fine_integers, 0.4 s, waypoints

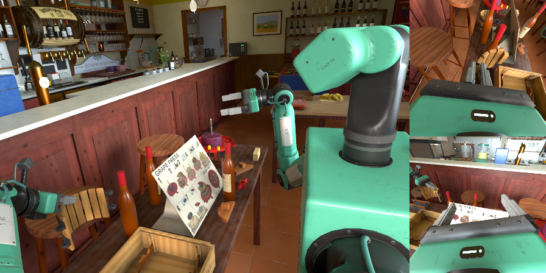R 435 -427 436, 97 21 -15, 23 -95 21, 110. L 779 26 256, 3 -85 -53, -100 -4 0, 12. Base. Camera 161 478 665, 35 -87 -35, -93 -35 -6
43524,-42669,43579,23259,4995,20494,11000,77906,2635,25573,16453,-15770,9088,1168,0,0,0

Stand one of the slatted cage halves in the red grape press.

43496,-42688,43588,23245,5006,20500,11000,77744,3596,41652,16255,-15897,9048,45,-14,3,0
